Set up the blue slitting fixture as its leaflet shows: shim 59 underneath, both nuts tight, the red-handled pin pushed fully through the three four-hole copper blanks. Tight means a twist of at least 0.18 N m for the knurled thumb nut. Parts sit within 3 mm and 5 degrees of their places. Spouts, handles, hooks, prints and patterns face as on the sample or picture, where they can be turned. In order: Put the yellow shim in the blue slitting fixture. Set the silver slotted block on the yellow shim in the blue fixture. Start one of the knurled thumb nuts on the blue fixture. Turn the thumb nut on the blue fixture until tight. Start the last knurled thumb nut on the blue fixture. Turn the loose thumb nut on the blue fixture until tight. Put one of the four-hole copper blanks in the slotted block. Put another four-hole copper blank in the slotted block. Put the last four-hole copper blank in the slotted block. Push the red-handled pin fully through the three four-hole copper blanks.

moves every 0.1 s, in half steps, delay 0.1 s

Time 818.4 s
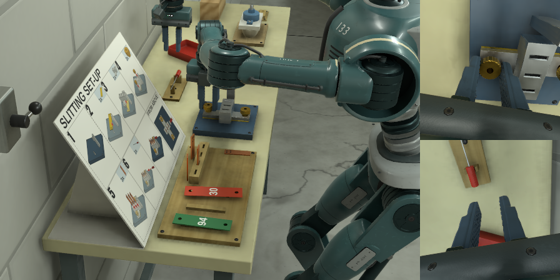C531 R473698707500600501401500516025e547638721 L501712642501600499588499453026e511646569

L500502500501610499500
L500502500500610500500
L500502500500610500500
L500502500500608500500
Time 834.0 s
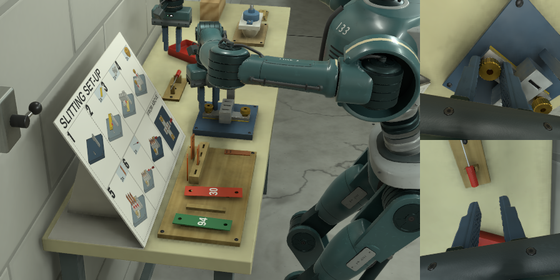C531 R473698707500600501401500516025e547638721 L501713643501600500599499513026e511646569

L500500500500602500500
L499500499500602500493
L499500499500602500504
L499500499500602500500
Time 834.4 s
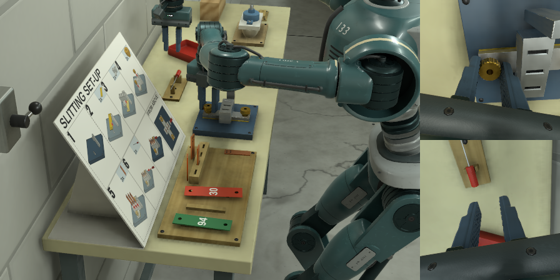C531 R473698707500600500401500516025e547638721 L502713643501600500579499439026e511647569

L499500499500602500500
L499500499500602500500
L499500499500602500500
L497500500500602500500
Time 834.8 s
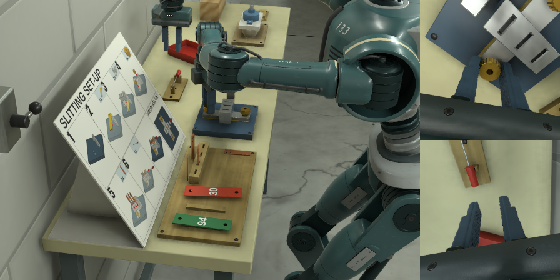C531 R473698707500600501401500516025e547638721 L502713642501600500514500401026e511647569

L497500500500602500500
L500500500500496500500
hold
hold
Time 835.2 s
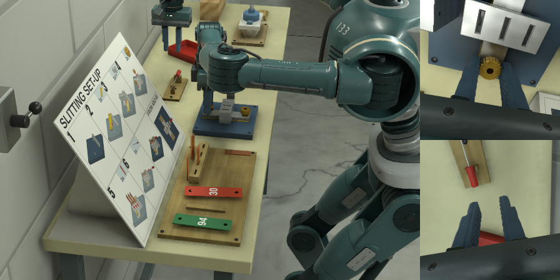C531 R473698707500600501401500516025e547638721 L501713642501600500496500400026e511648569

hold
hold
L503500500500514500490
L503500500500530500500
L503500500500538500500
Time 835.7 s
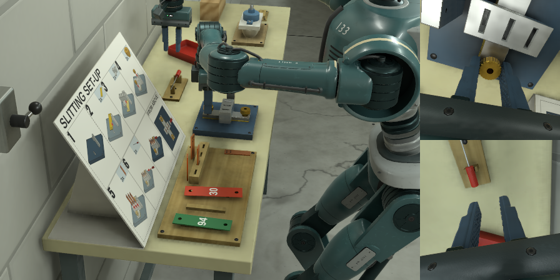C531 R473698707500600501401500516025e547638721 L501713642501600500490500401026e511648569

L503500500500536500500
L503500500500526500500
hold
hold
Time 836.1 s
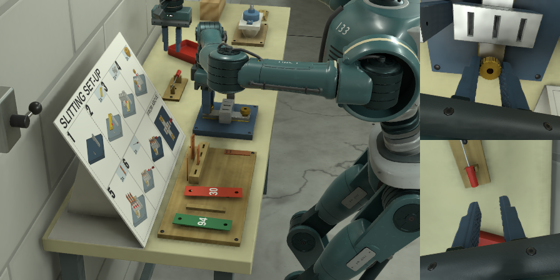C531 R473698707500600501401500516025e547638721 L501713642500600500471500404026e511648569

L503500500499504499511
hold
hold
hold
